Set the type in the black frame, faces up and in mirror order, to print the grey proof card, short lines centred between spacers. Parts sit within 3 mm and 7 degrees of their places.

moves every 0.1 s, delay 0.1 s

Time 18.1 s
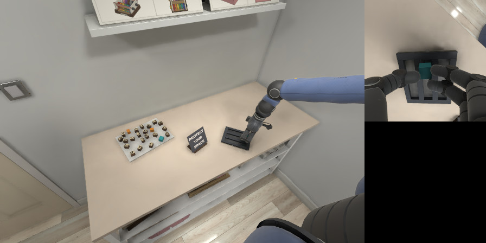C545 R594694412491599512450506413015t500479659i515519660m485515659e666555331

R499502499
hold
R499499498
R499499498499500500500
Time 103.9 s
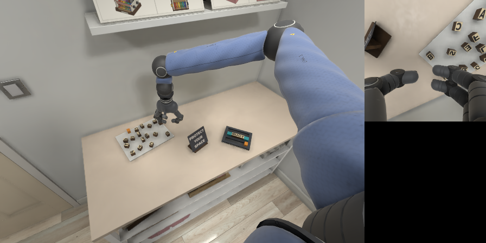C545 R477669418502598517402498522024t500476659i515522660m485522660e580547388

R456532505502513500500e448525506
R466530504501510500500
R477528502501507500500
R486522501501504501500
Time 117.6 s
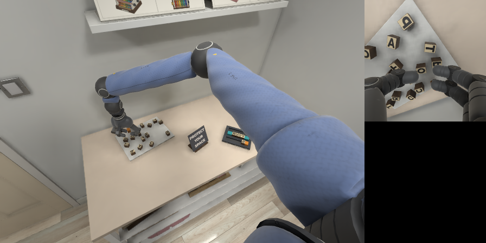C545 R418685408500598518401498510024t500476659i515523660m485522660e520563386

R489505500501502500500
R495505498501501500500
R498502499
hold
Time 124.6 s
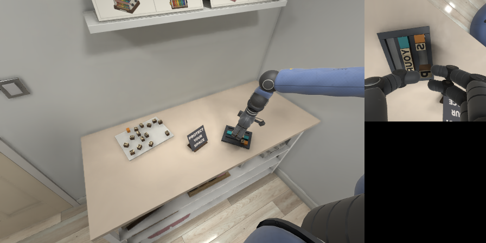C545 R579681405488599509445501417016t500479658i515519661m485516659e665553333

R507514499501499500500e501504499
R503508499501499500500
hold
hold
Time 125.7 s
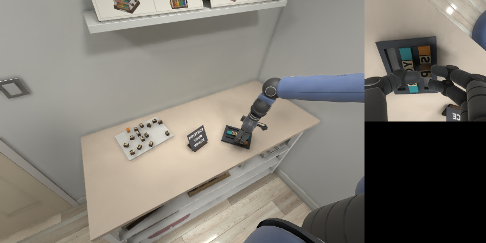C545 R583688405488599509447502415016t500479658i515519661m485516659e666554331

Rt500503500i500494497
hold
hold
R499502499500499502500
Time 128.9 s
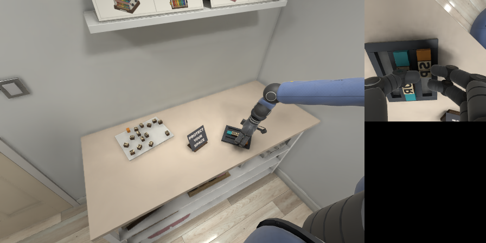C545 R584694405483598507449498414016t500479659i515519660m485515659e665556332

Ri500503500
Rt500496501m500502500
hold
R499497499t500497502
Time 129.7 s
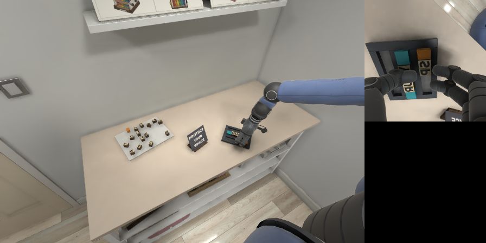C545 R584692405483598507449498414026t500473660i515523660m485520659e666556331

R491468498500495500500
R482464498500489500500t500502499m500502501
R472469497500482500500
R460474497500475500500
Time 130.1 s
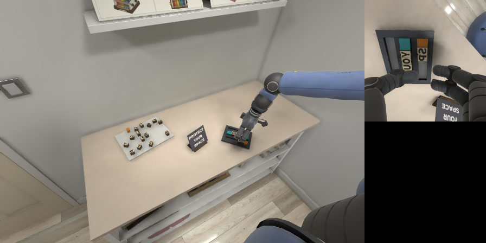C545 R579680405482598506460498409025t500475659i515523660m485522660e666554330

R451477496499470499500e475485534
R447478496499467499500t500501500e469481539
R446478496500466500500
R446481494500466500500
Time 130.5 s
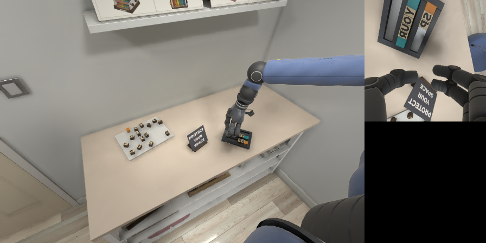C545 R558671403482598497503498400024t500476659i515523660m485522660e657548343

R447484494499466500500
R446482495499466500500e454484539
R446478495500466500500e452479536
R445477496500466500500
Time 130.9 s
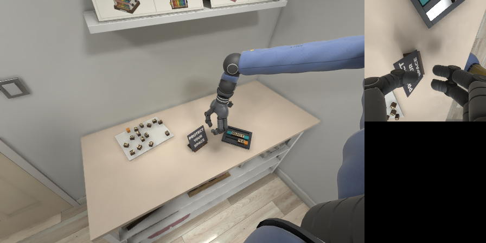C545 R536664401486598489551497414024t500476659i515523660m485522660e639542359

R446483495500466500500
R446489495500466500500
R446495494500466500500e439488530
R446498494499466500500e434489528
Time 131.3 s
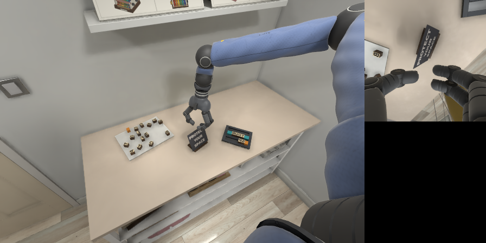C545 R514658399493598483587498450024t500476659i515523660m485522660e617534373

R446499494500467500500e433490524
R446501494500467500500e434491520
R446504494500466500500
R446510494500466500500
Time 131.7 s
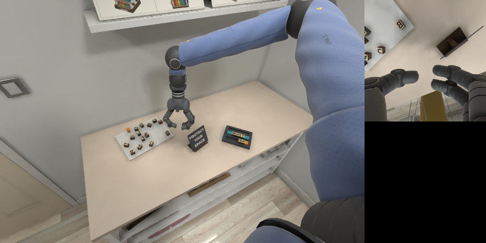C545 R492659397502598481600497497024t500476659i515523660m485522660e589529383

R446517494500466500500
R446523494500466500500
R446527494501466501500e426509504
R446527494501466501500e426507499
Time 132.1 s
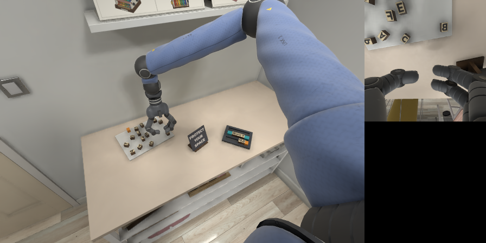C545 R470667395512598484589497546024t500476659i515523660m485522660e557529388

R446523494501466501500
R450522494501469500500
R457522494501473500500
R466522495501478501500
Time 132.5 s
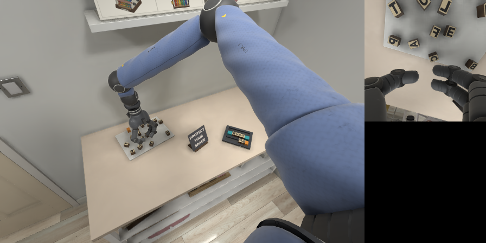C545 R449678393518598490558498582024t500476659i515523660m485522660e527532387

R477521497501484501500
R486518498501491501500
R492516499501496500500
R496511499501498500500
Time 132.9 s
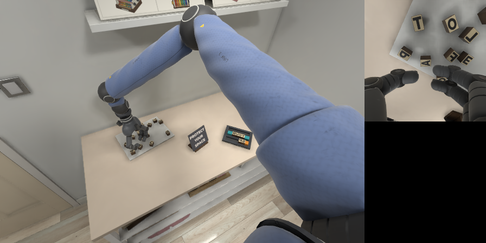C545 R440687393519598495539498592024t500476659i515523660m485522660e512537384

hold
R500499498
hold
hold
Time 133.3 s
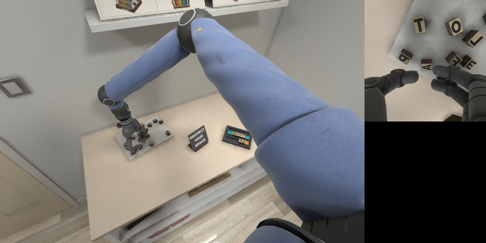C545 R439689392519598495538497592024t500476659i515523660m485522660e510539383

R499502500
R499506500
R500507500
R500506499
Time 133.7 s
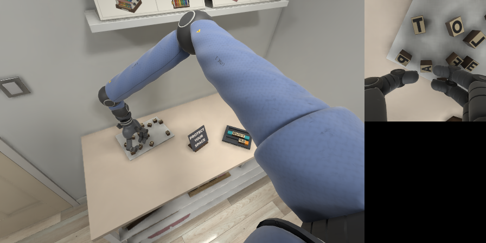C545 R439691393519598495538497592024t500476659i515523660m485522660e510540383

R500505499
R499503499
R499501499
hold
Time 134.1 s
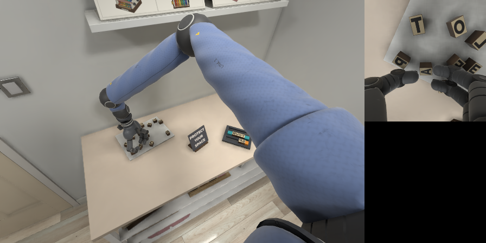C545 R439693393519598495538497592024t500476659i515523660m485522660e509542383

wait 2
Rt500505500i500495500m500495500
hold
Ri500495500m500495500
Rt500499500i500499500m500500499
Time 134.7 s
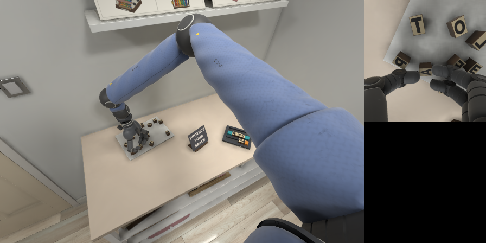C545 R439694393519598495538497592018t500480659i515520661m485519660e509542383

Rt500501498i500498498m500500499
Rt500502498i500497498m500499499
R500498499
R500496499t500503499i500496499m500498500
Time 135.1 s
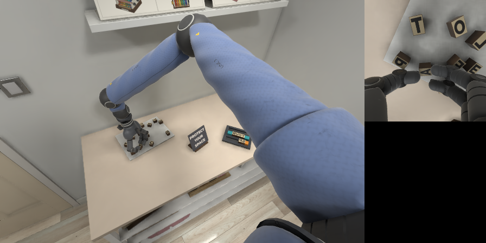C545 R439694393519598495538497592017t500479658i515519660m485518659e509542384

R500493498m500498500
R499489498
R499485499t500504499i500495498
R499481499m500499500
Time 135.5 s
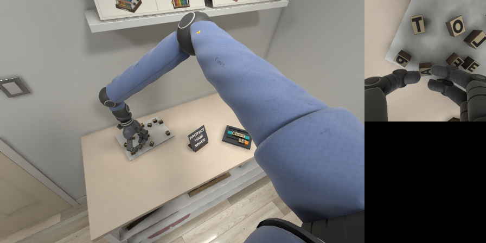C545 R439691393519598495538497592016t500480658i515519661m485516659e510540383

R503475499500502500500t500504498
R509469500499506500500
R519469501499512500500
R529474502500519500500
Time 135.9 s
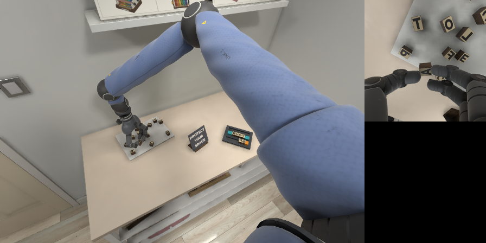C545 R441682393518598495542497591015t500480659i515520661m485515659e515534384

R540478504500527500500
R549478505500533501500
R554476506500536501500
R555475505499536501500e576497503
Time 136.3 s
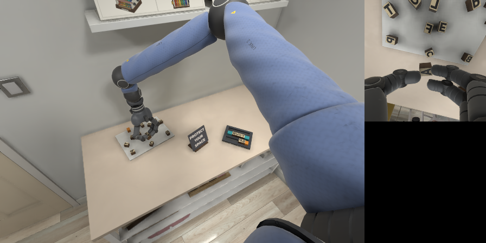C545 R457671395514598489572497570015t500480659i515520661m485515659e537530388

R555475505499536500500e575496498
R554476504500537500500e574500494
R555481504500537500500e575504490
R555486505500536500500e575505486
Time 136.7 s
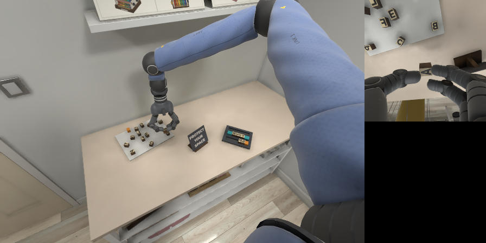C545 R479662397505599484597499523015t500480659i515520661m485515659e570528387

R555492505500536500500e571510483
R554496504500537500500e568514480
R554498504500537500500e568513476
R555499504500536500500e563512473
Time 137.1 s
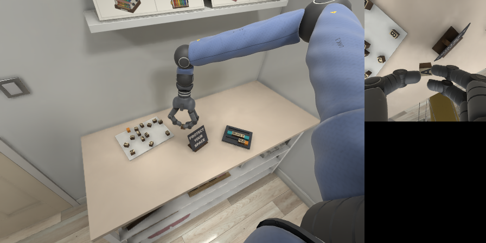C545 R502658400496599484595499469015t500480659i515520661m485515659e601531380

R555500504500536500500
R555504504501536499500
R555509504501536499500
R554514504501536499500e550518466
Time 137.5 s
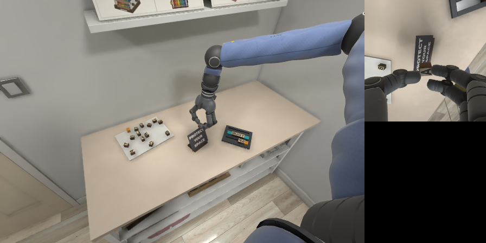C545 R526659402488599489566500425015t500480659i515520661m485515659e628537367

R554518504501537499500e545517466
R554521503501537499500e543517465
R554520503501536500500e539518464
R554517503500536499500e536517465
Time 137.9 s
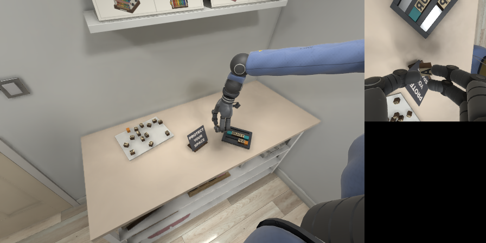C545 R549667405485599498517500401015t500480659i515520661m485515659e647544352

R550516504501534499500i500494497e529515469
R543519504501530499500e521511476
R534523502501523499500e513510484
R524524501501516499500e507509491
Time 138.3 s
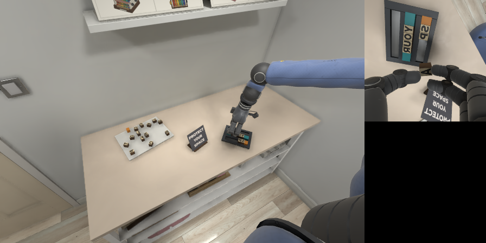C545 R570675407487599505468500405015t500480659i515520661m485515659e659550339

R515523500500510500500
R507521500500506500500
R503514499
R500506498
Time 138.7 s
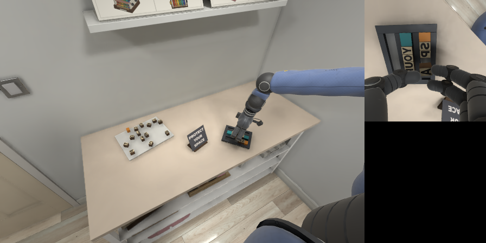C545 R577685408488599507452500412015t500480659i515520661m485515659e661553337

R499499499501500500500
R499498499
hold
R499500498
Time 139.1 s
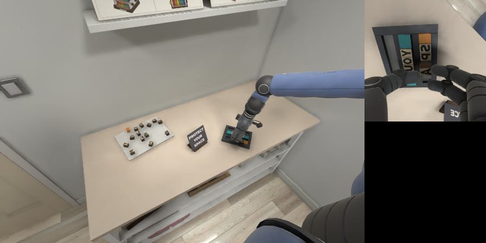C545 R578687408488599508451501413015t500480659i515520661m485515659e661554337

R500503499499502500500
R501506499498502499500
R501507498
R500505498
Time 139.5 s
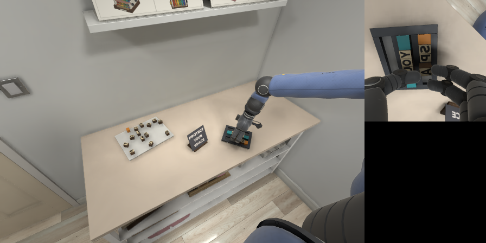C545 R578689408489599506450500413015t500480659i515520661m485515659e660554338

R500503498
R500501499
R499500498
R499500498500500501500
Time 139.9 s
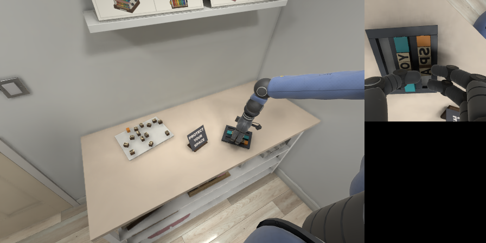C545 R578691407489599506450500413015t500480659i515520661m485515659e660555339

R499500499498500501500
R500500500497500501500
R500501500497500501500
R501502499497500501500
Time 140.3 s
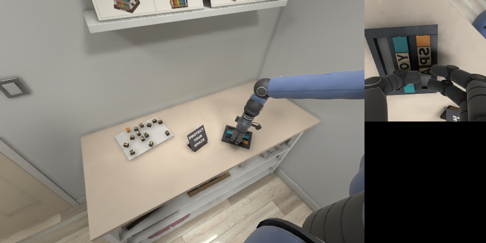C545 R578692407488599504450497413015t500480659i515520661m485515659e659555340

R501502499498500501500
R499501499
hold
Rt500503499i500493497
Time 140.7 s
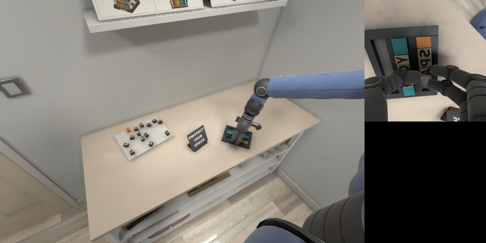C545 R578694407486599500450494414015t500480659i515520661m485515659e659555340

hold
hold
Rt500502499i500497498
Rt500500499i500501500
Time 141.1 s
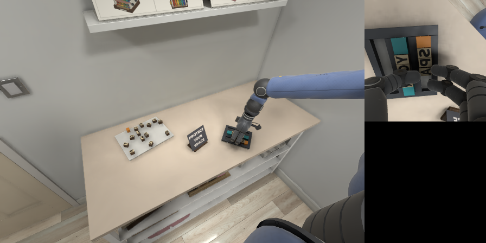C545 R578694407486599501450494414015t500480659i515519661m485515659e659555340

Rt500499499i500502500m500502500
Rt500497500i500503500m500503500
Rt500496500i500503500m500507500
Rm500506501
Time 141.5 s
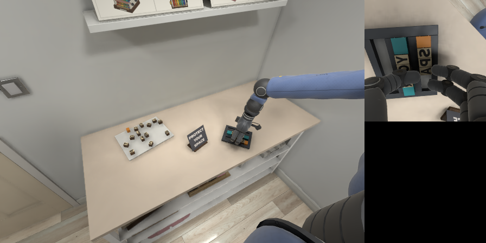C545 R578694407486599501450494414017t500479659i515521661m485516659e659555340

hold
hold
R500497499
R500495499
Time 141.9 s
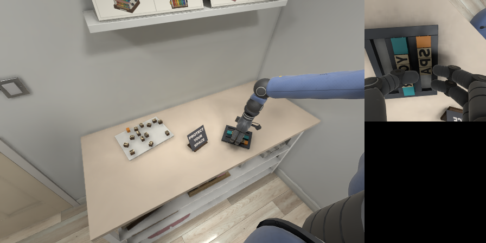C545 R578694407486599501450494414024t500476658i515523661m485522660e659555340

R499491499i500500499
R499487499
R496477499500499500500
R491463500500497500500
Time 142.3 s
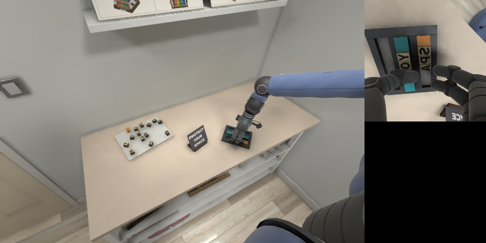C545 R578690407486599501450494414024t500476659i515523660m485522660e659555340

R481456501500492500500e496485505
R469460503500487500500e486485516
R458465506500482500500e478486525
R449467506500478500500e469486532
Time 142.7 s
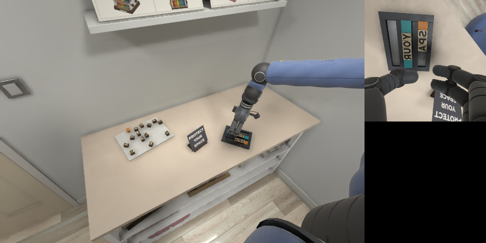C545 R569674409486599500463494407024t500476659i515523660m485522660e658550342

R444467507500476500500e465482535
R443470506500476500500e462481535
R443476507500476501500
R443483507500476501500
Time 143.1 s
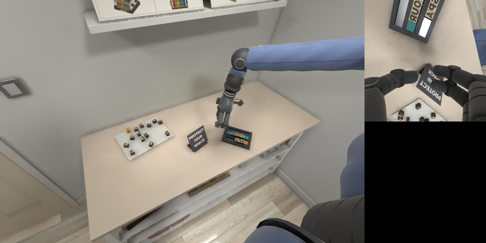C545 R546661412487599495497495400024t500476659i515523660m485522660e644542355

R444489507500476501500
R443495506501476501500e450491532
R443498507501476501500
R443498506500476501500
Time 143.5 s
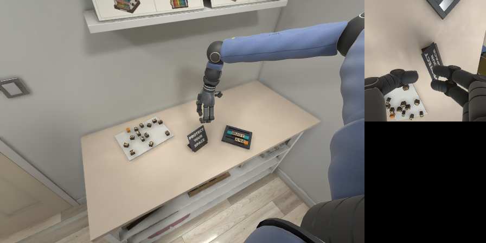C545 R522658415488599491532495405024t500476659i515523660m485522660e624538369

R444500506500476501500
R444504507500476501500e442498524
R444510507501476501500e438499522
R443517507501476501500
